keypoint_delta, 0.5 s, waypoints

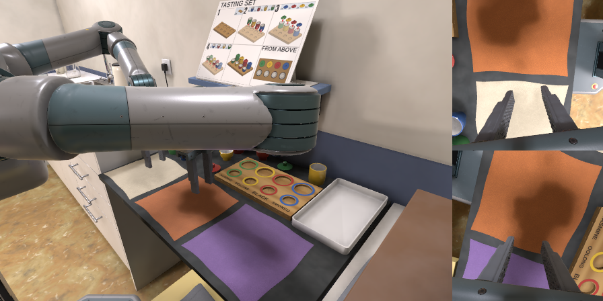R -93 448 666, 0 100 1, 59 0 80, 50. L -266 436 806, -1 100 0, -60 -1 -80, 50. Base. Camera 1331, -2 45 89, 100 4 0

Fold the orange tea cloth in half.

R503541478491500507509500491 L546553477494501508512500491 B500500500
